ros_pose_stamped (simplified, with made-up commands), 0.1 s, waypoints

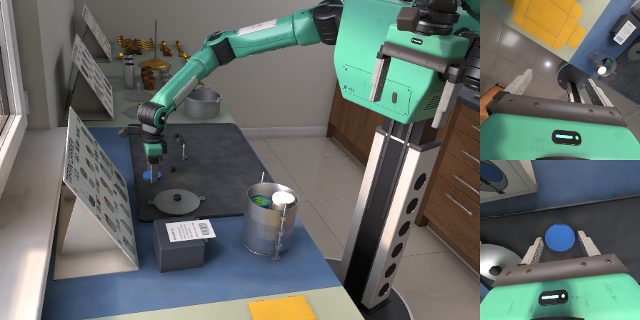R 586 -450 778, 0 1 -100, -32 -95 -1, 72. L 531 331 1287, 0 -1 -100, 0 -100 1, 110. Base. Camera 1168 691 1504, -57 -68 -46, -80 60 10
right_pose: {position: {x: 0.5863, y: -0.4495, z: 0.7781}, orientation: {x: -0.987, y: 0.164, z: 0.002, w: 0.003}}
right_gripper: {position: 0.0720}
left_pose: {position: {x: 0.5314, y: 0.3309, z: 1.2867}, orientation: {x: 1.000, y: 0.000, z: 0.000, w: 0.003}}
left_gripper: {position: 0.1100}
base: {forward: 0.0000, left: 0.0000, turn_left: 0.000}

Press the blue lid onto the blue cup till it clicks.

right_pose: {position: {x: 0.5863, y: -0.4495, z: 0.7781}, orientation: {x: -0.986, y: 0.164, z: 0.007, w: 0.002}}
right_gripper: {position: 0.0362}
left_pose: {position: {x: 0.5317, y: 0.3311, z: 1.2864}, orientation: {x: 1.000, y: 0.000, z: -0.001, w: 0.000}}
base: {forward: -0.0002, left: -0.0003, turn_left: -0.001}
